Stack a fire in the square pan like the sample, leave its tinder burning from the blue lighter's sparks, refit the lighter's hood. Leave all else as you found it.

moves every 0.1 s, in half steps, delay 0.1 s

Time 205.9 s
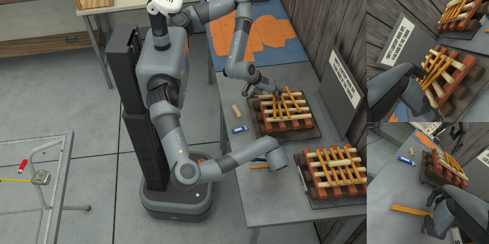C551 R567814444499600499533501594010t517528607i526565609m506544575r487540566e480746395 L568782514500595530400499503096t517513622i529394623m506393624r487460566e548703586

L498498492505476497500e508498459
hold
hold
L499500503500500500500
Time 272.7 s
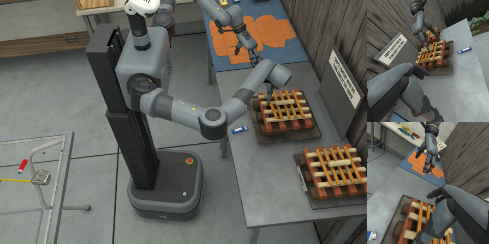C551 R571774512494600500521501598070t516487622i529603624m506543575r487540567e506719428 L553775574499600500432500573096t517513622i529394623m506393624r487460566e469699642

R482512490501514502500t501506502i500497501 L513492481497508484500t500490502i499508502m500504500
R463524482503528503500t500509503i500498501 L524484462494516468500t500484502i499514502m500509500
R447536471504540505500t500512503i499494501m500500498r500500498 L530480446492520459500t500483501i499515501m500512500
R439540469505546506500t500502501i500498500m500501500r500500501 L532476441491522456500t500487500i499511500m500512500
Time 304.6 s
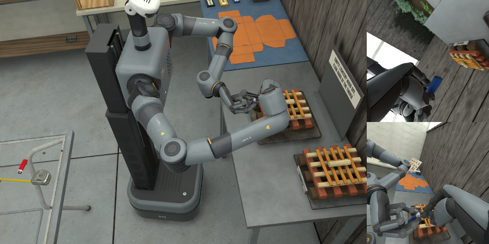C551 R551732467481592533547479586000t512550618i523537619m506545563r486543556e475722400 L547743470596479483510467594006t518468623i524445625m506445625r486457556e529738584

R502484495t503497501i501506502m500498504r500499505
Rt500483504i502522506m500497508r500498507
Rt499480504i502525506m500499506r500499506
Rt499482504i502523506m500500506r500499505
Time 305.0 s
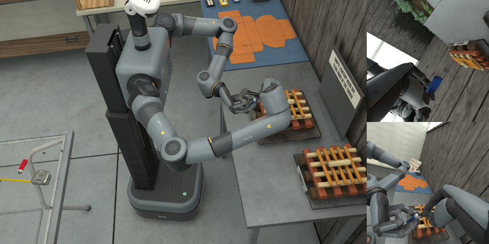C551 R551729466481592533547479586000t511544619i523546621m506543569r487541562e476721400 L547743470596479483510467594006t518468623i524445625m506445625r486457556e529738584

Rt503489502m500501505r500499504
Rt504496501
Rt504498501i500501500
hold
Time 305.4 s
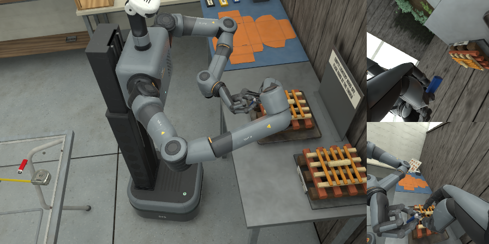C551 R551729466481592533547479586009t514528623i525564626m506543575r487540567e476721400 L547743470596479483510467594006t518468623i524445625m506445625r486457556e529738584

R499502503
R499512507496496502500t501500500 Lt504469487
R498524514493494503500t501503500i499495499
R496530515493494503500t501505500i499493499
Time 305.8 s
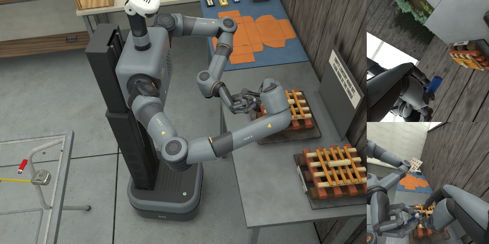C551 R551731467479593531546481587010t516528623i525564625m506544575r487540567e476721400 L547743470596479483510467594006t518468623i524445625m506445625r486457556e529738584

R494528511
R495516504t500504500i499495500
Rt500503500i500499500
Rt500504500i500501500
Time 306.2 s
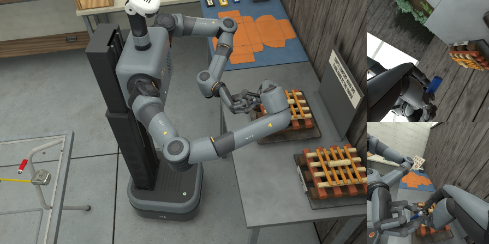C551 R550736468478593528544484588002t517532623i524558625m506544575r487540567e477722401 L547744470596479483510467594006t517468623i524445625m506445625r486457556e529738584

Rt501500500i500498499
R501502502t501511497i499486495m500500498r500500499
Rt503523491i498474488m500500497r500500497
Rt504532485i497468482m500500497
